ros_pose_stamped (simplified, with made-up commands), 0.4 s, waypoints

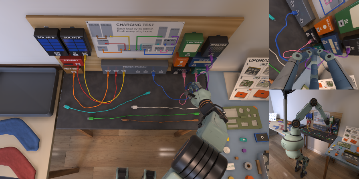R 563 -242 982, 79 15 -59, 45 -80 40, 0, tips 0 -8 149, 5 3 148, -6 4 148. Base. Camera 178 31 1877, 35 2 -94, 9 -100 1
pose: {position: {x: 0.5627, y: -0.2423, z: 0.9821}, orientation: {x: 0.837, y: 0.307, z: 0.448, w: 0.072}}
gripper: {position: 0.0000}
thumb: {thumb_x: 0.0000, thumb_y: -0.0078, thumb_z: 0.1486}
index: {index_x: 0.0048, index_y: 0.0035, index_z: 0.1483}
middle: {middle_x: -0.0064, middle_y: 0.0043, middle_z: 0.1484}
base: {forward: 0.0000, left: 0.0000, turn_left: 0.000}

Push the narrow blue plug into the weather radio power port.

pose: {position: {x: 0.5396, y: -0.2106, z: 0.9820}, orientation: {x: 0.838, y: 0.303, z: 0.448, w: 0.074}}
gripper: {position: 0.0003}
thumb: {thumb_x: 0.0000, thumb_y: 0.0040, thumb_z: 0.1423}
index: {index_x: -0.0069, index_y: -0.0043, index_z: 0.1408}
middle: {middle_x: 0.0065, middle_y: -0.0040, middle_z: 0.1404}
base: {forward: -0.0005, left: 0.0003, turn_left: 0.000}
